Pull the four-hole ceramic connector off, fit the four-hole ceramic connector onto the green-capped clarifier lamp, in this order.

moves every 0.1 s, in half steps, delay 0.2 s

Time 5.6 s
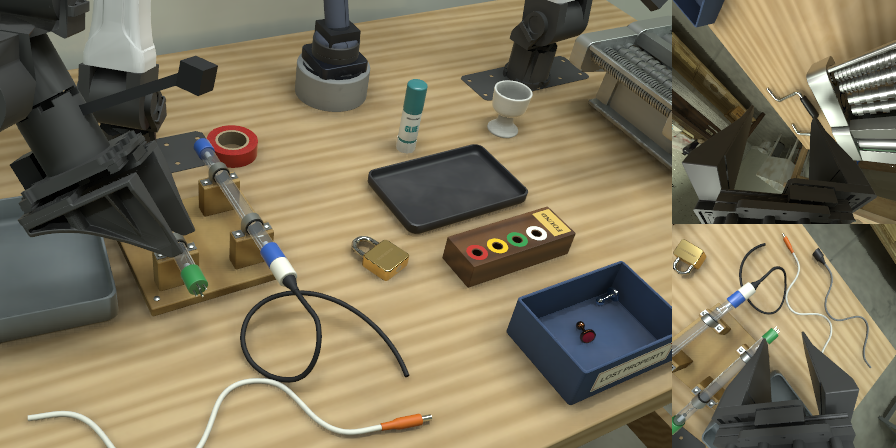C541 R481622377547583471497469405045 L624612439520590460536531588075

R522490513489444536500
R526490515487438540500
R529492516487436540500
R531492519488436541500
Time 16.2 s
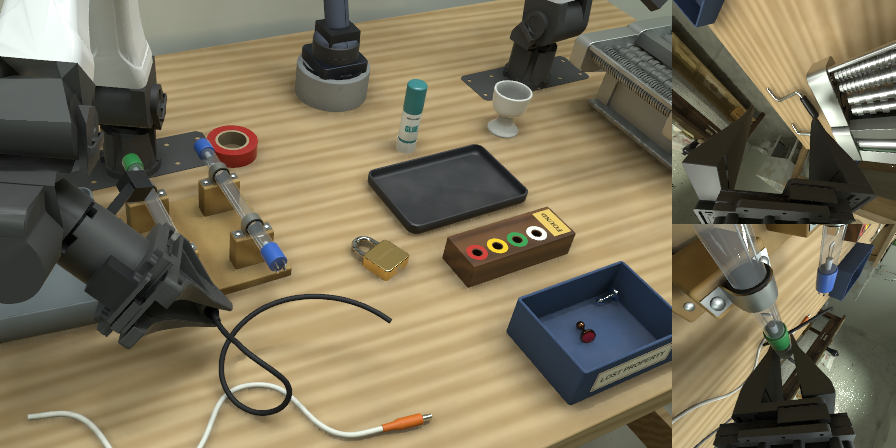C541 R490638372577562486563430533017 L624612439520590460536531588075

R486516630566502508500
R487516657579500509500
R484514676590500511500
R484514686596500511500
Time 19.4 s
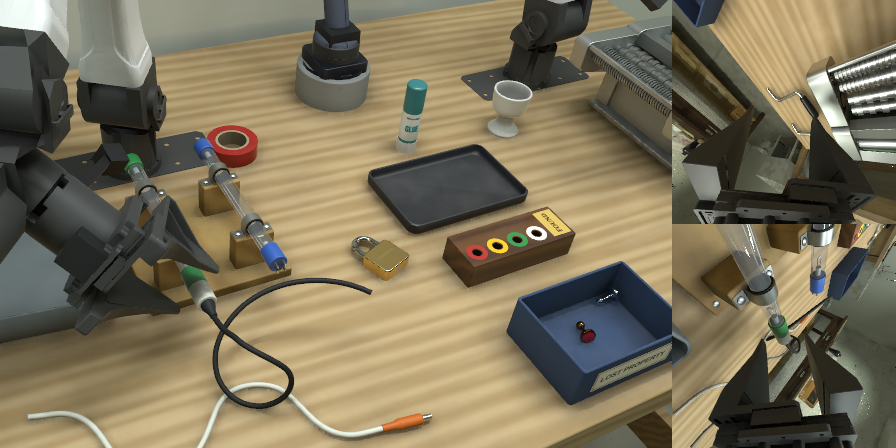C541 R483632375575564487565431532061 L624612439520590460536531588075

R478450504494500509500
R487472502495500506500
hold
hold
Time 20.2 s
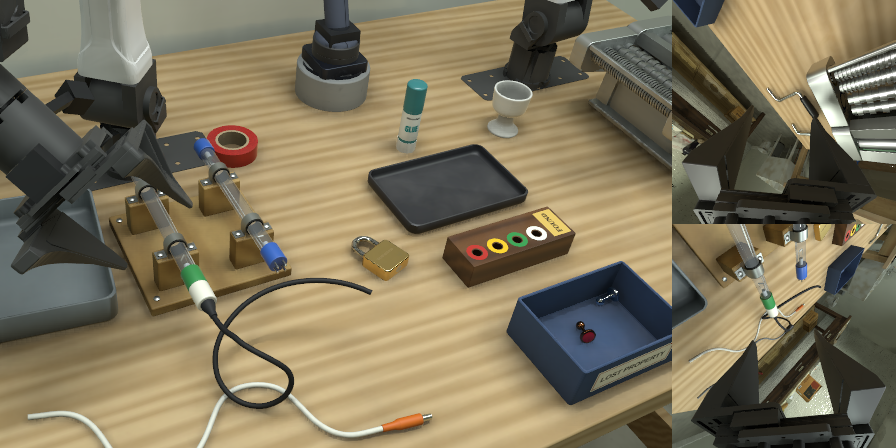C541 R476619376571569484569437535075 L624612439520590460536531588075

hold
hold
hold
hold
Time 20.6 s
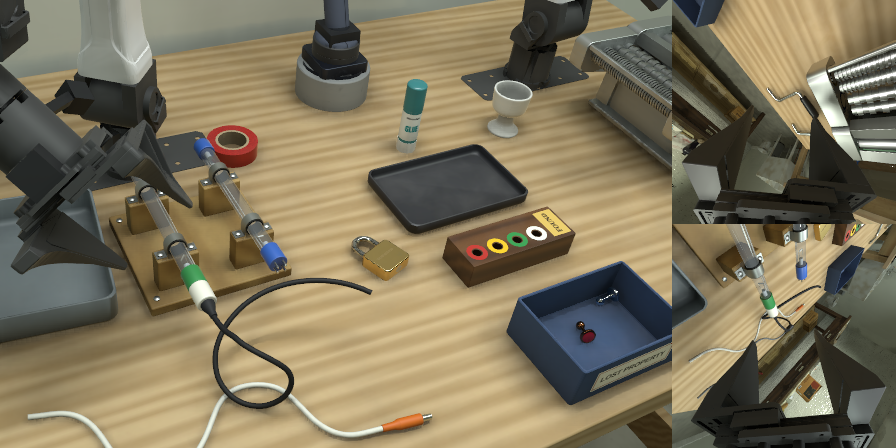C541 R476619376571569484569437535075 L624612439520590460536531588075

done
